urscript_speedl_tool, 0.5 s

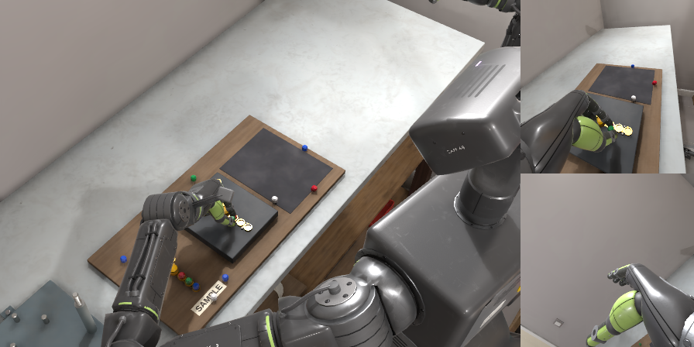R 261 605 913, -92 -6 -39, -39 -7 92, 96, tips 15 -12 123, 21 106 124, 4 106 125, -13 107 122, -28 104 102. L -62 1028 718, 45 89 2, 2 1 -100, 1, tips 16 -34 125, 16 -57 126, 7 -44 67, -10 -42 59, -22 -40 54. Camera 1093, 0 78 63, 100 0 0

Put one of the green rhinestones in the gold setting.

speedl(in_tool([0.000, 0.000, 0.000, 0.00, 0.00, 0.00]), a=5) # right
rq_move(0) # right
set_thumb([0.000, 0.000, 0.000]) # right
set_index([0.000, 0.000, 0.000]) # right
set_middle([0.000, 0.000, 0.000]) # right
set_ring([0.000, 0.000, 0.000]) # right
set_little([0.000, 0.000, 0.000]) # right
speedl(in_tool([0.020, -0.006, 0.018, 0.00, 0.00, 0.00]), a=5) # left
rq_move(255) # left
set_thumb([0.000, 0.000, 0.000]) # left
set_index([0.000, 0.000, 0.000]) # left
set_middle([0.000, 0.000, 0.000]) # left
set_ring([0.000, 0.000, 0.000]) # left
set_little([0.000, 0.000, 0.000]) # left
